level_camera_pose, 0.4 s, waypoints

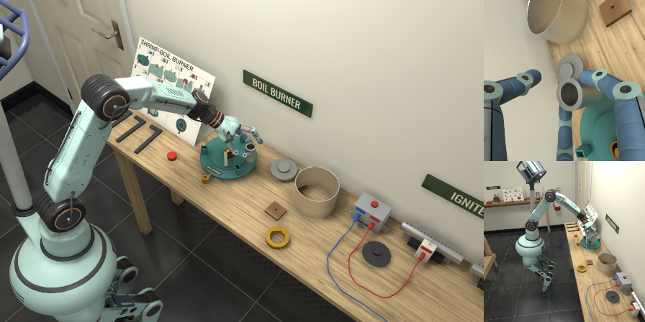R 34 1158 1048, 75 64 -16, -63 77 13, 49, tips 0 -40 147, 28 13 148, -22 14 147. Base. Camera 1330, 0 76 64, 100 0 0
R509790512575564484437577513049t500500500i500500500m500500500 B500500500

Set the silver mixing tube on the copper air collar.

R493789530576564487437577511033i490498497m510498497
